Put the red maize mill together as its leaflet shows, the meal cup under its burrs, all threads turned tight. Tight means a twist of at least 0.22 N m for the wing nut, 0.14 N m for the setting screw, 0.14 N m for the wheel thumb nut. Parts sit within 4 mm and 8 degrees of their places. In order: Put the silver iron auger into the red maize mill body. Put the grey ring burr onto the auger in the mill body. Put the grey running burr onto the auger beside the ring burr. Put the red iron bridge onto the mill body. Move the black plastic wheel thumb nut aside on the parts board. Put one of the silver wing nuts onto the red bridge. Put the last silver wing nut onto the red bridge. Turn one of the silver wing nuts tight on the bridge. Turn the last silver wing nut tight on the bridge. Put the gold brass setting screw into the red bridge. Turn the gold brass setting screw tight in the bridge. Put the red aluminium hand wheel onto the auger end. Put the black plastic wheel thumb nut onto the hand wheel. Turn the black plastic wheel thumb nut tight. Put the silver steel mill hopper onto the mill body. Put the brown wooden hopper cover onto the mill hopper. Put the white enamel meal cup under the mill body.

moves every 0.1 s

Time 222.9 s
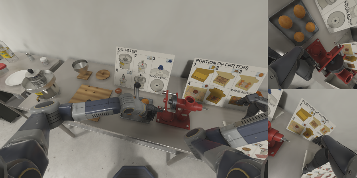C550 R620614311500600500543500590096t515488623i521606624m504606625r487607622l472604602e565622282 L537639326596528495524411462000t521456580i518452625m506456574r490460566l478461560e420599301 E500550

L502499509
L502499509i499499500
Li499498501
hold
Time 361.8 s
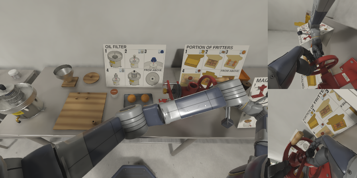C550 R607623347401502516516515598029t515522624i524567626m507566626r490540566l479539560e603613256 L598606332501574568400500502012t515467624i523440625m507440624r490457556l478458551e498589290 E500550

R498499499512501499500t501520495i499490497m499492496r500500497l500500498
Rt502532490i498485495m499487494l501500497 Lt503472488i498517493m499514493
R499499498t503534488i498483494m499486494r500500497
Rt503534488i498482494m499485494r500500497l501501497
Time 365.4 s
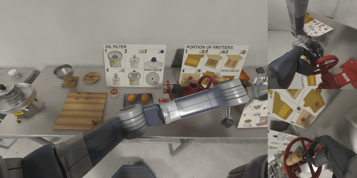C550 R607622347401512509515584552027t514524624i525566625m505566625r490540561l479541556e616593260 L598606333501573568400500502012t515467624i522440625m507440625r490457556l478458551e498589290 E500550

R498499498532500499500t501497500i500503500m500503500
R498500497552500500500t501498500i500503500e477543474
R499500497555500500500t500501500i499496500m501500500r500500504l500499503 Lt503473489i497515494
R499501499555500499500t500508499i499496499m501497499r500500503
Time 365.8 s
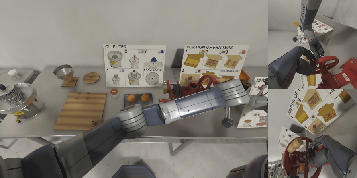C550 R607622347401506514516544589033t515521624i525569625m506569625r490540563l479540557e608608252 L598606333501573568400500502012t515467624i524440625m508439625r490457556l478458551e497589290 E500550

R498502500547501499500t501521496i498491498m500491497r500501500l500499500 Lt503474489i497514494
R498500499509501500500t503531490i498486496m499486495r500500497l501500497e497502503 Lm498513493
R498498498468500500500t502533488i498485495m499486494r500500497 Lt503475490
R499497498449500500500t502533488i498484495m500486494r500500497l501501498 Lt503474489
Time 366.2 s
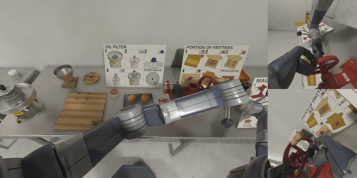C550 R607623347401504515516529594026t515525624i524567625m505565624r490540562l479539556e606611253 L598606333501573568400500502012t515467624i524440625m507439625r490457556l478458551e498589290 E500550

R499497499445500500500t502525492i498487496m500489496e530461508
R499497500445500500500t501508498i499496499m500496499r500500501l500500501 Lt504472488i497515494m498514493
R499497500452500500500t501499500i500501500m499500500
R499498499491501500500t501498500i500502500m500502500e504490507
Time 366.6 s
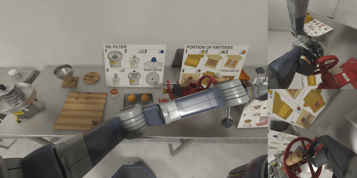C550 R607623347401512509515584552028t514524624i524567625m506566625r490541562l479540556e616594261 L598606333501573568400500502012t515467624i523440625m506440625r490457556l478458551e498589290 E500550

R498499498533500499500t501498500i500503500m500503500 Lt504471488i498516494
R498500496552500499500 Lt504471487i498516493m500515492
R499500497555500500500t500501500i500496500m501496500r500500503l500499503e472540488
R499501499555500500500t500501500i500496500m501496500
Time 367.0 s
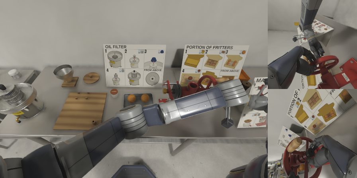C550 R607623347401506514515543589032t515521624i524569625m506568625r490540563l479539558e608608252 L598606333501573568400500502012t515467624i524440625m507440624r490457556l478458551e498589290 E500550

R498501500551501499500t500500501i500501500m500496500l500500502
R498500499532501499500t500512498i499496499m500497498l500501499
Rt501526493i498490497m500492496r500500497l501500497
R499498498502500500500t502530490i498487496m500490495l501500497
